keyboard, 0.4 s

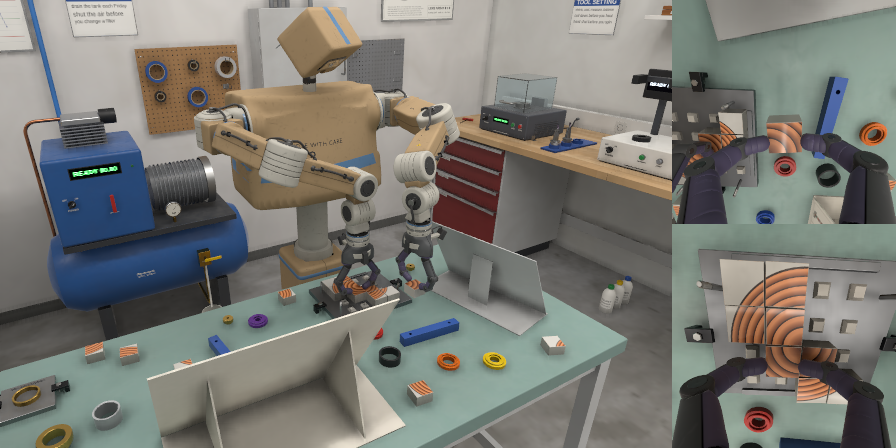R 50 690 1080, 0 100 0, 87 0 49, 31, tips 0 -25 131, 0 22 131. L 189 630 1012, 0 100 0, 55 0 -83, 31, tips 0 25 130, 0 -23 131. Base. Camera 728, -1 41 91, 100 1 0

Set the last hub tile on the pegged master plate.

R> z5 thumb 0 -11 3 index 0 16 5 L> x15
